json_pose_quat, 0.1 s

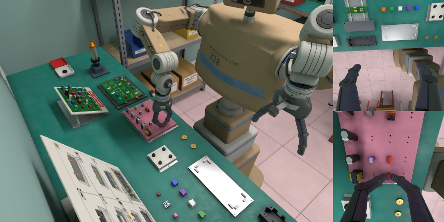R 368 -72 33, 0 0 -100, -100 -1 0, 5, tips 0 -11 146, 0 11 148. L 274 352 291, 0 0 -100, 0 -100 0, 126, tips 0 75 146, 0 -74 147. Base. Camera 785 528 787, -43 -59 -68, -81 59 0
{"right": {"position": [0.368, -0.072, 0.033], "rotation": [0.002, -0.710, 0.704, -0.001], "gripper": 0.005, "thumb": [0.000, -0.011, 0.146], "index": [0.000, 0.011, 0.148]}, "left": {"position": [0.274, 0.352, 0.291], "rotation": [0.000, 1.000, 0.001, -0.001], "gripper": 0.126, "thumb": [0.000, 0.075, 0.146], "index": [0.000, -0.074, 0.147]}, "base": [0.000, 0.000, 0.000]}

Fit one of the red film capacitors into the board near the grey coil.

{"right": {"position": [0.368, -0.072, 0.032], "gripper": 0.000, "thumb": [0.000, -0.004, 0.142], "index": [0.000, -0.001, 0.142]}}
